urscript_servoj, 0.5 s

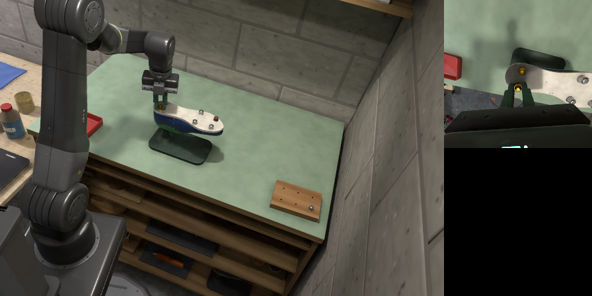R joints 9 31 86 0 63 165, 523 -141 176, 0 0 -100, 10 -100 0, 15. Torso joints 455. Base. Camera -413 -366 962, 71 0 -71, 12 -98 13
servoj([0.1607, 0.5484, 1.4962, -0.0004, 1.0988, 2.8814])
rq_move(220)
set_torso([0.455])
set_base([0.000, 0.000, 0.0000])

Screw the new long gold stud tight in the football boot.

servoj([0.1608, 0.5499, 1.4955, -0.0006, 1.1000, 2.7621])
rq_move(186)
set_base([0.000, 0.000, 0.0001])
